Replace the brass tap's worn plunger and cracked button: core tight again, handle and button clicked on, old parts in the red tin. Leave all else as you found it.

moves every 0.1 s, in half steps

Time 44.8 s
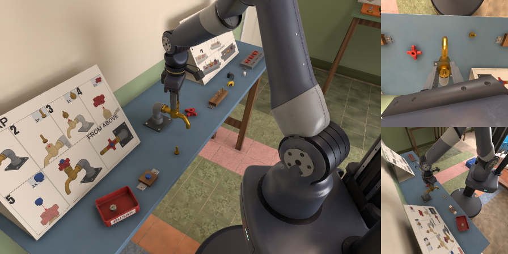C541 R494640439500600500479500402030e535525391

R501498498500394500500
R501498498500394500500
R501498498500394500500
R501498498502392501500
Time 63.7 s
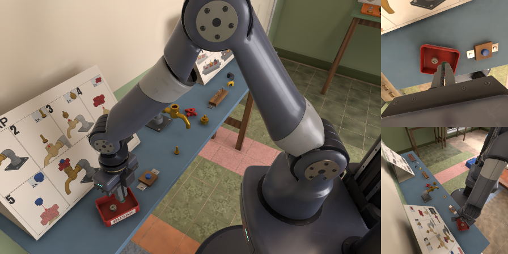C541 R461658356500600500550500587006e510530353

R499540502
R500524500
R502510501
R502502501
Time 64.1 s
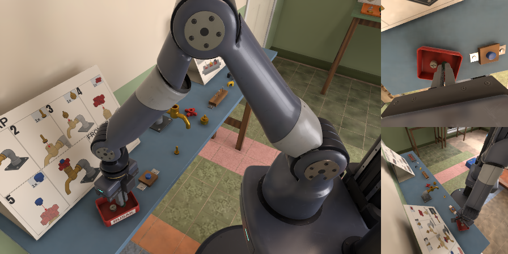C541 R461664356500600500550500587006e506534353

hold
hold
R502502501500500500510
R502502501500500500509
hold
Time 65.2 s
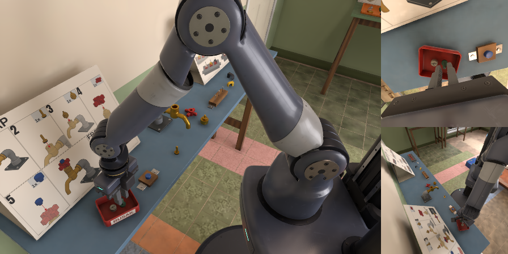C541 R461660356500600500550500587015e508532353

R505430506500500500509
R513430519
R525442533
R539464555
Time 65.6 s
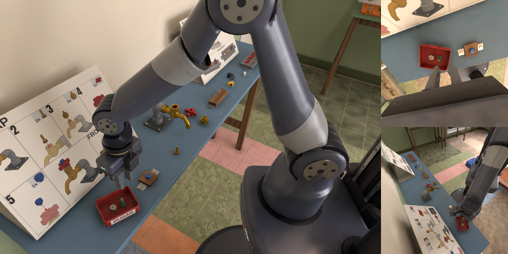C541 R463647360500600500550500587024e518524355

R550482573
R556494581
R559498584
R559498584
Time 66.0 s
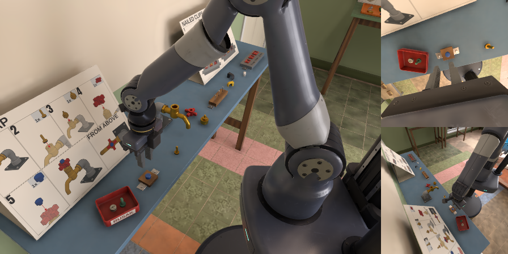C541 R475645377500600500550500587024e526520362

R557498583
R559498584
R559498586
R555502583
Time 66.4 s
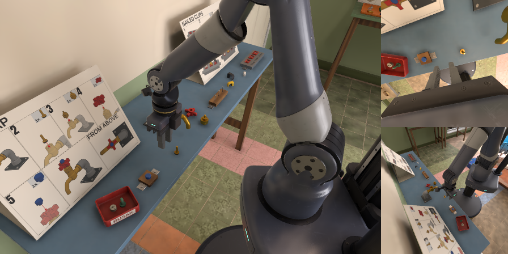C541 R489645397500600500550501587024e533518371

R553508576
R543526558
R528542538
R514542521
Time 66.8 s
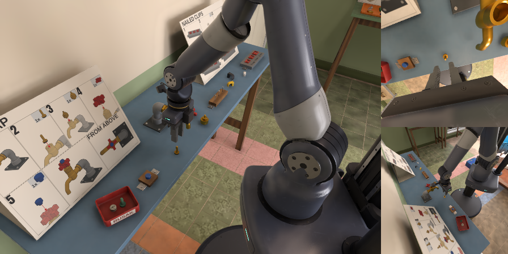C541 R497650408500600499550500587024e534520379

R504530508
R502516501
R500506500
hold
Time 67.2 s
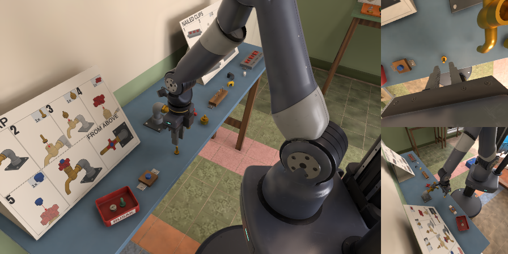C541 R498654409500600500550500587024e531522382

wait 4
R501500498
hold
hold
hold
R500508500
R500520500
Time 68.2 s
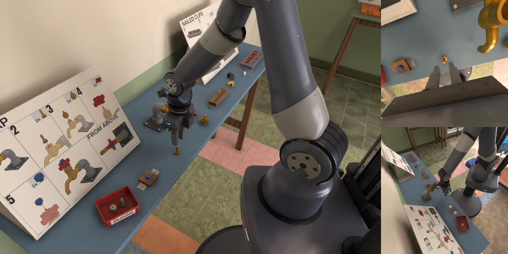C541 R498655409500600500550500587024e530523382

R498534499
R498542499
R498536499
R500526500
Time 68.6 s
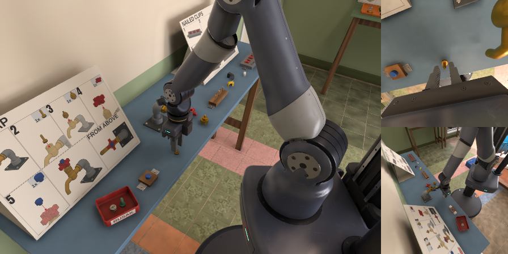C541 R497663409500600500550500587024e525528386

R500512500
hold
hold
R502500501500500500476
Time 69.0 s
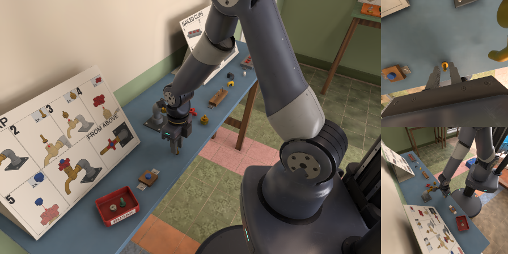C541 R497665409500600500550500587024e524529387

hold
hold
hold
hold
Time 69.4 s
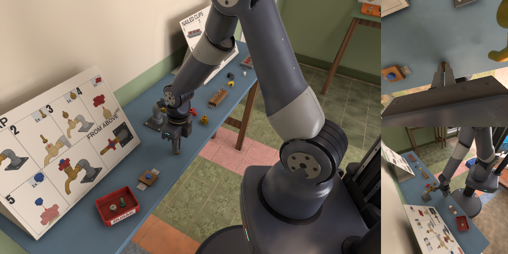C541 R497665409500600500550500587006e524529387

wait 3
R501488498
R501472498
R501448498
R500428500
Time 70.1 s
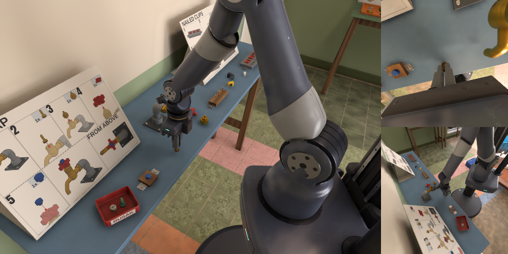C541 R497659409500600500550500587006e528525384

R502414501
R501406503
R500410515
R497422530
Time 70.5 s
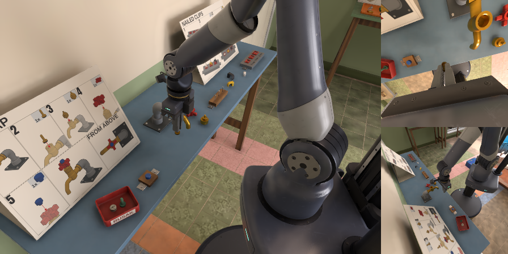C541 R497639410500600500550500587006e540516375

R494444557
R492466577
R490486589
R490496591
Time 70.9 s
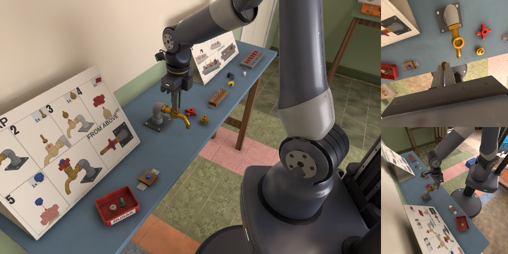C541 R495631426500600500550500587006e541517380

R493506575
R494512557
R496518532
R498522512
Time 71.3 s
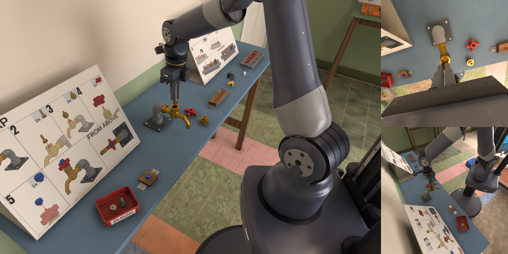C541 R494634439501600500550500587006e537522388

R499514502
hold
hold
R500506500
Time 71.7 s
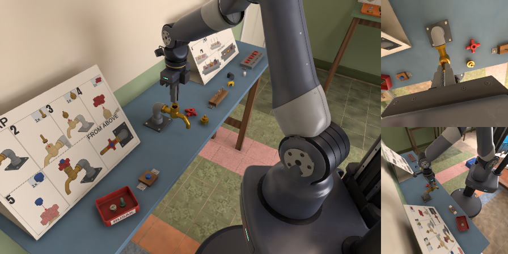C541 R494636439500600500550500587006e537523389

R500514500
R501518498
R503520499
R503520499
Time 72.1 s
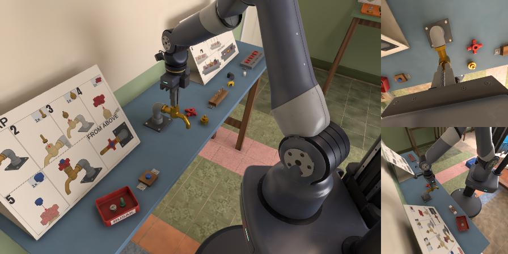C541 R494640439500600500550500587006e535525391

R500516500
R500508500
hold
hold
R501502498500500500514
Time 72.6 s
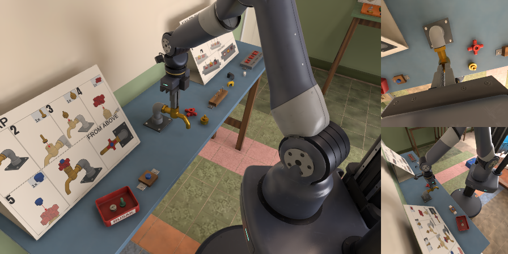C541 R494641439500600500550500587006e534526392

hold
hold
hold
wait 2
R502488501
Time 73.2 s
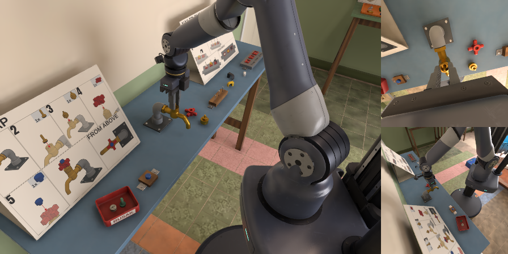C541 R494642439500600500550500587020e534526392

R502474501
R506460500
R514454502500500500526
R532464510
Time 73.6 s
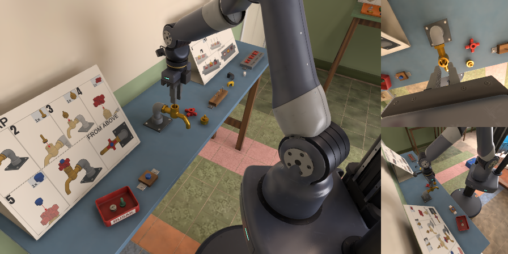C541 R495634439500600500550500587023e538523389

R552482521
R573494528
R586500532
R585514529
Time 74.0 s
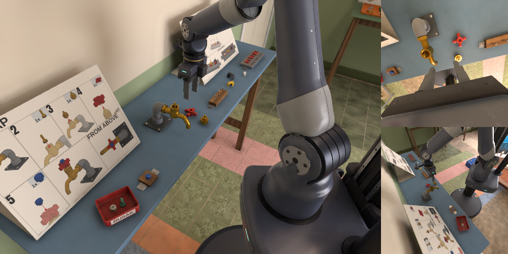C541 R507632444500600500550500587046e545520390

R576530526
R555554520
R534574513
R515580505
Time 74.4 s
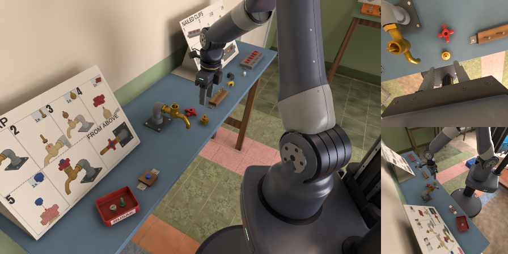C541 R522643450500600499550500587046e548523397

R506574502502500501500
R500556500
R501534498
R501516498
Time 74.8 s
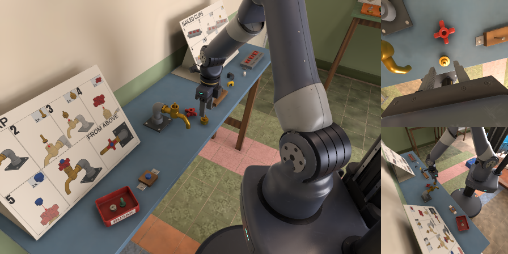C541 R523655450500600500550500587046e545529404

hold
hold
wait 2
R500510500
R500522500
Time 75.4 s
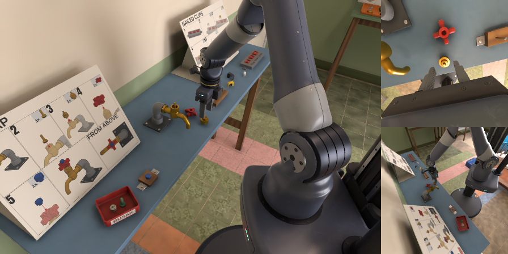C541 R523658450500600500550500587046e544530405

R500534500
R500540500
R499536497
R499526497
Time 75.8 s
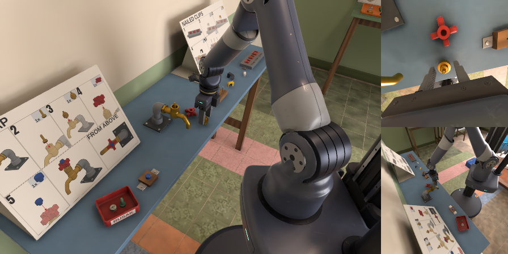C541 R523665450500600500550500587046e542535409

R501512498
hold
hold
R500498500500500500460
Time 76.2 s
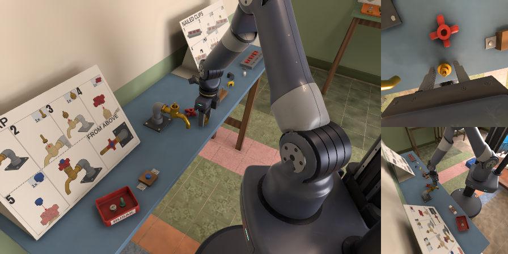C541 R523667450500600500550500587046e542536410

R500500500500500500460
R500500500500500500460
R501498498500500500463
R501498498
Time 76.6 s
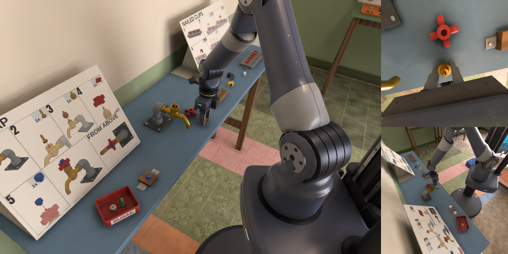C541 R523667450500600500550500587030e542536410

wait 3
R500486500
R500468500
R501442498
R501420498
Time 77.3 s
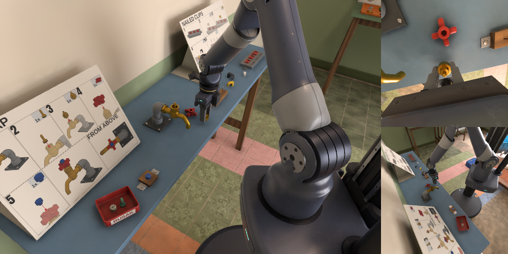C541 R523663450500600500550500587030e544532406

R501414496500490500500
R501418498500478500500
R497422497500456500500
R491424495500434500500
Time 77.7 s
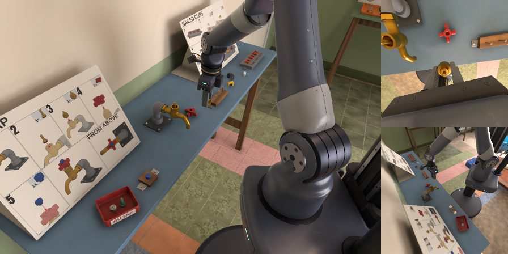C541 R522643450500600500533500594030e548523396

R476430490500422500500
R461440485500418500500
R444460478501418498500
R435480473500420500500
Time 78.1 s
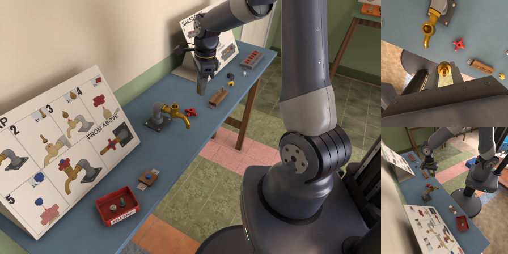C541 R514630447500600500473500596030e548519389

R428492471500418500500
R429498473500422500500
R435504475500430500500
R444510478499440502500
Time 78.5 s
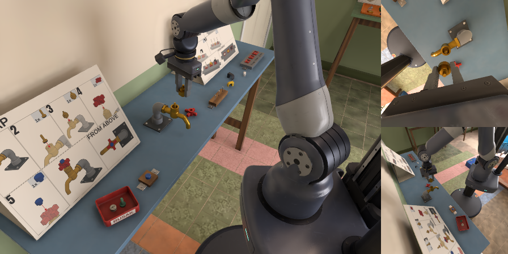C541 R499630441501600500424501565030e541521387

R465518485499462502500
R483522493499484502500
R496514499
hold
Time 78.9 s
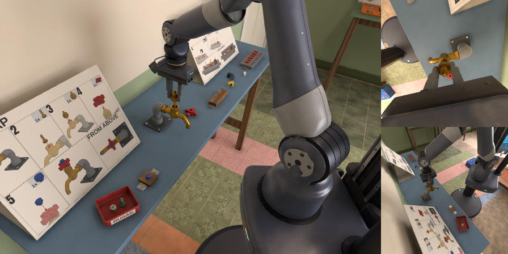C541 R494633439500600500414500550030e537523389

hold
hold
R503506499
R501516498
R500520500
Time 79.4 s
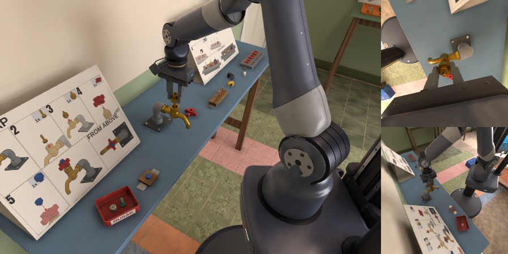C541 R494635439500600500414500550030e537523389

R500520500
R503520499
R503516499
R500508500
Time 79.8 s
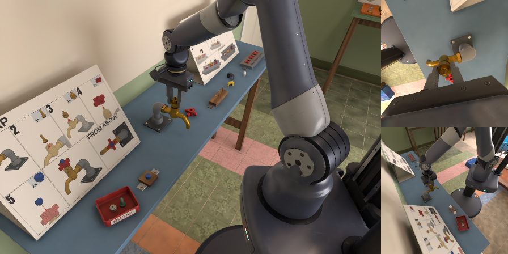C541 R494640439500600500414500551030e535525391

hold
R500502500502498501500
hold
hold
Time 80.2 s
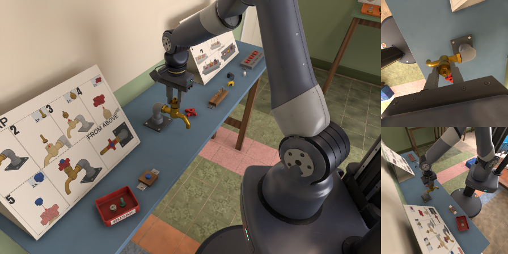C541 R494640439500600500413500550030e535525391

R500502500500544500500
R500502500500588500500
R500502500500604500500
R500502500500604500500
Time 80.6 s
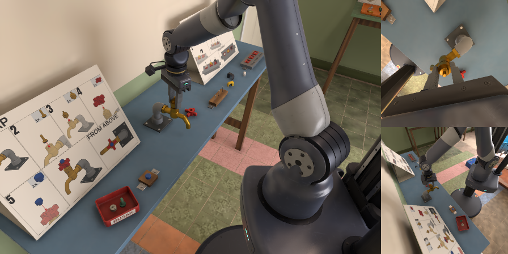C541 R494640439500600500449500586030e535525391

R500502500500606500500
R500502500500606500500
R500502500498606499500
R500502500498604499500
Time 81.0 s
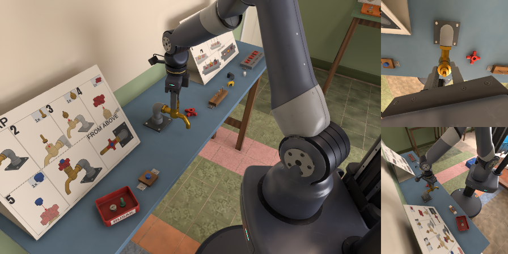C541 R494640439500600500526500597030e535525391

R500502500498604499500
R500502500498606499500
R500502500498604499500
R500502500497604501500
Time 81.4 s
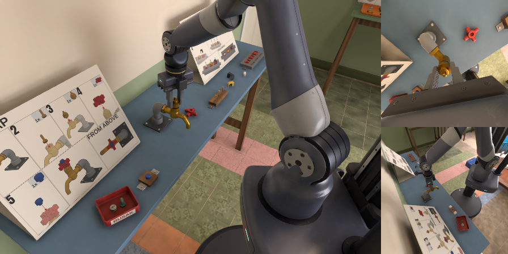C541 R494640439500600501586499550030e535525391

R500502500497606501500
R500502500497604501500
R500502500497606501500
R500502500499604502500
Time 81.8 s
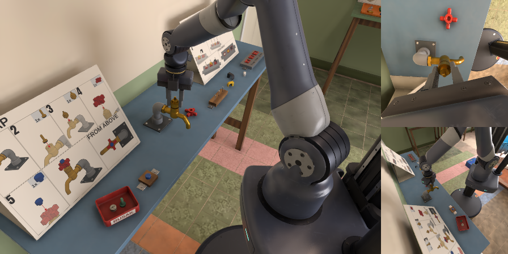C541 R494640439500600500597500474030e535525391

R502502501499606502500
R502502501499606502500
R502502501499606502500
R502502501499606502500
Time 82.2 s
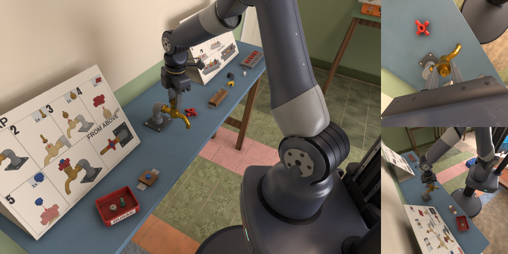C541 R494640439500600500558500418030e535525391

R502502501499604502500
R502502501499606502500
R502502501499606502500
R502504501499598502500
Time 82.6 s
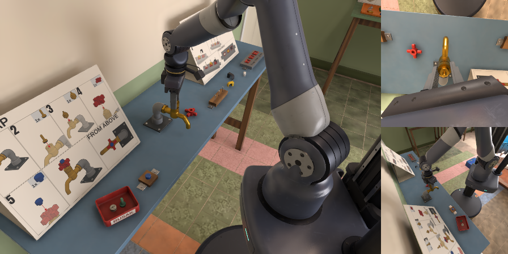C541 R494640439500600500483500401030e535525391

R502502501500562500500
hold
hold
hold
